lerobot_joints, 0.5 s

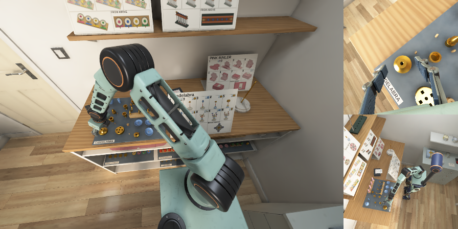R joints -40 50 16 94 -27 10 9, 422 540 70, 22 44 -87, 90 -44 0, 78. Torso joints 435. Base. Head -7 53. Camera -6 127 714, 60 -7 -80, -11 -99 0
{"j1.pos": -39.7, "j2.pos": 50.0, "j3.pos": 16.3, "j4.pos": 94.0, "j5.pos": -27.1, "j6.pos": 9.7, "j7.pos": 8.7, "grip.pos": 56, "t1.pos": 435.4, "forward.pos": 0.0, "left.pos": 0.0, "turn_left.pos": 0.0, "pan.pos": -6.6, "tilt.pos": 52.8}

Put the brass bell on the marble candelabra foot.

{"j1.pos": -38.9, "j2.pos": 50.6, "j3.pos": 17.0, "j4.pos": 93.7, "j5.pos": -27.5, "j6.pos": 8.8, "j7.pos": 7.8, "grip.pos": 56, "t1.pos": 435.4, "forward.pos": -0.1, "left.pos": -0.2, "turn_left.pos": 0.0, "pan.pos": -6.6, "tilt.pos": 52.8}
